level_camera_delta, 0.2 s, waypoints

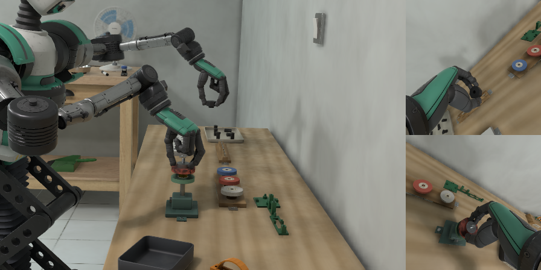R -33 364 1335, 1 100 0, 97 -1 -24, 31, tips 15 21 125, 24 67 125, 6 67 125, -10 41 66, -22 39 59. L 40 285 1785, 0 100 0, -99 0 16, 26, tips 15 -24 124, 25 -64 125, 6 -65 126, -10 -43 56, -22 -42 51. Base. Camera 1282, 1 22 98, 100 -4 0

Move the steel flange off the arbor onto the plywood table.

R500501500500499501482t502526493i499489497m499488496r500500498l501500497 L500499500500499500486t502482496i498509497m500509496r500501500l501501501 B499500500
